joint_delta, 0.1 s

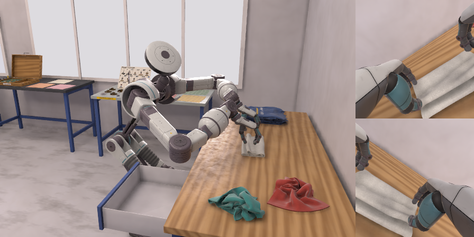R joints 100 34 -65 116 37 -87 61, 754 -6 888, 12 2 -99, 98 16 12, 36, tips 22 31 153, 30 88 154, 6 89 154. L joints 123 61 -93 126 44 -77 81, 714 226 887, 12 2 -99, -98 -16 -12, 45, tips 22 -25 153, 30 -91 154, 6 -91 154. Torso joints 321. Base. Camera 1022 -1729 1587, -38 87 -31, 92 40 0

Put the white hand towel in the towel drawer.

R517475498438535506473502t499496501i500501501m500500501 L503481505445544519466501t500500500i500500500m500500500 T502 B500500500
